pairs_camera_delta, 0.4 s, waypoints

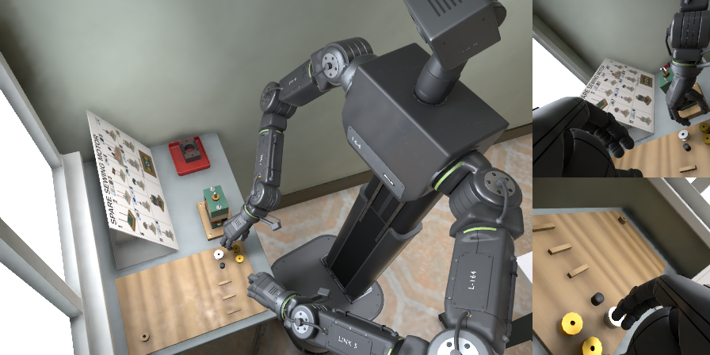R -92 199 1246, -8 55 83, -84 41 -35, 34, tips 12 16 105, 20 63 105, 5 63 105, -8 34 56, -18 33 51. L -12 268 980, -28 35 89, 66 74 -8, 19, tips 13 -23 105, 20 -55 106, 6 -55 105, -8 -34 55, -18 -33 50. Base. Camera 1220, 8 -55 -83

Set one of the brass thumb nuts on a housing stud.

R: position x=-2 y=+21 z=+33 rotation rx=-0.2 ry=+0.1 rz=-0.5 grip=-1 thumb thumb_x=+0 thumb_y=+0 thumb_z=+0 index index_x=+0 index_y=+0 index_z=+0 middle middle_x=+1 middle_y=+0 middle_z=+0 ring ring_x=+0 ring_y=+1 ring_z=+0 little little_x=+0 little_y=+0 little_z=+0 | L: position x=+0 y=+0 z=+0 grip=+1 thumb thumb_x=+0 thumb_y=+1 thumb_z=+0 index index_x=+0 index_y=+0 index_z=+0 middle middle_x=+0 middle_y=+0 middle_z=+0 little little_x=+0 little_y=+0 little_z=+0 | base forward=+0 left=+0 turn_left=+0.0
